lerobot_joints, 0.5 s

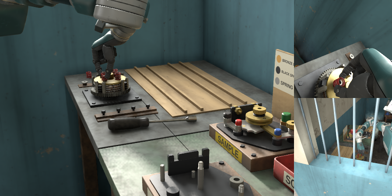R joints 74 73 -93 132 109 -54 -60, 302 -114 80, -1 7 -100, -27 96 7, 5, tips 15 33 124, 15 62 125, 7 45 62, -10 42 56, -22 41 51. Torso joints 670. Base. Camera -208 -1208 411, 49 81 -33, 85 -52 -3
{"j1.pos": 73.6, "j2.pos": 72.8, "j3.pos": -92.6, "j4.pos": 131.8, "j5.pos": 108.7, "j6.pos": -53.7, "j7.pos": -59.7, "grip.pos": 6, "thumb_x.pos": 15.5, "thumb_y.pos": 33.2, "thumb_z.pos": 124.1, "index_x.pos": 15.4, "index_y.pos": 61.9, "index_z.pos": 125.3, "middle_x.pos": 7.0, "middle_y.pos": 45.2, "middle_z.pos": 62.2, "ring_x.pos": -10.5, "ring_y.pos": 42.1, "ring_z.pos": 56.5, "little_x.pos": -21.8, "little_y.pos": 41.3, "little_z.pos": 51.0, "t1.pos": 669.6, "forward.pos": 0.0, "left.pos": 0.0, "turn_left.pos": 0.0}

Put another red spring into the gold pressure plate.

{"j1.pos": 73.0, "j2.pos": 72.7, "j3.pos": -92.8, "j4.pos": 131.6, "j5.pos": 108.3, "j6.pos": -53.3, "j7.pos": -60.0, "grip.pos": 10, "thumb_x.pos": 15.3, "thumb_y.pos": 30.1, "thumb_z.pos": 124.4, "index_x.pos": 15.2, "index_y.pos": 65.0, "index_z.pos": 125.6, "middle_x.pos": 6.9, "middle_y.pos": 45.2, "middle_z.pos": 62.1, "ring_x.pos": -10.7, "ring_y.pos": 42.4, "ring_z.pos": 56.2, "little_x.pos": -21.4, "little_y.pos": 41.3, "little_z.pos": 50.9, "t1.pos": 669.6, "forward.pos": 0.0, "left.pos": -0.1, "turn_left.pos": 0.0}
